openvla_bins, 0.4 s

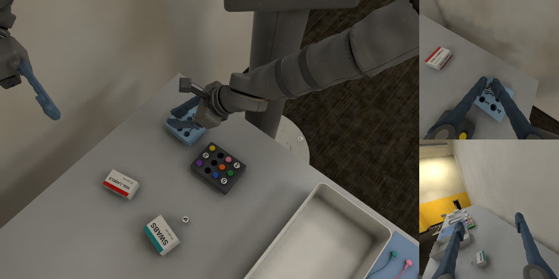R -312 -17 510, 41 83 -38, -91 41 -8, 124. L -85 -54 836, -66 16 74, 28 -86 44, 12. Camera 790, -5 -47 -88

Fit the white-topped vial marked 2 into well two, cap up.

128 128 128 128 128 128 255 129 131 134 128 128 128 0
